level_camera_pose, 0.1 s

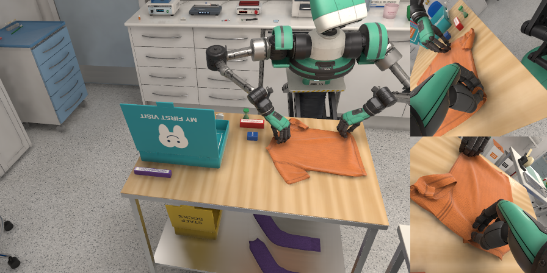R 267 923 1147, 0 100 -1, 87 -1 -49, 6, tips 15 36 124, 21 57 125, 4 58 125, -12 52 122, -28 53 109. L 560 925 1166, 0 100 0, 98 0 -20, 0, tips 16 -47 119, 20 -60 124, 4 -59 124, -12 -59 122, -28 -60 109. Base. Camera 1739, -4 62 79, 100 6 0
R567731537500600499587499451006t500500500i500500500m500500500r500500500l500500500 L640731542500600500598500480000t500500500i500500500m500500500r500500500l500500500 B500500500

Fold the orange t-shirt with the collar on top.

R565731537500600499587499451006 L639731542t504475487i500521492m501508497r500503499l500502500
